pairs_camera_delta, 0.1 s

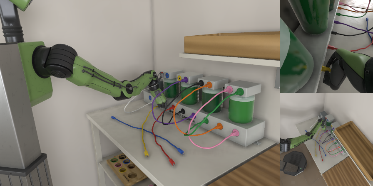R 147 82 1356, 17 61 77, 40 67 -62, 2, tips 15 35 106, 18 58 109, 7 46 62, -11 43 55. Base. Camera 508, -6 -96 -28

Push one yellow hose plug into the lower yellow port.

position x=-3 y=+1 z=-1 rotation rx=+0.0 ry=+0.0 rz=+0.1 grip=+3 thumb thumb_x=+0 thumb_y=-3 thumb_z=-1 index index_x=+0 index_y=+2 index_z=-1 middle middle_x=+0 middle_y=+0 middle_z=+0 ring ring_x=+0 ring_y=+0 ring_z=+0 | base forward=+0 left=+0 turn_left=+0.0
